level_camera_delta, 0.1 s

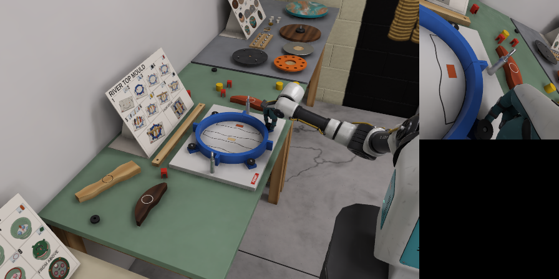R 241 919 1279, 1 100 0, -38 1 92, 14, tips 15 27 125, 15 66 126, 7 45 69, -10 41 63, -21 40 56. Base. Camera 970, 0 61 79, 100 1 0

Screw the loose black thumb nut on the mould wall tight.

R499499500500500500505t502496500i499504500m500500500r500500500l501500499 B500500500
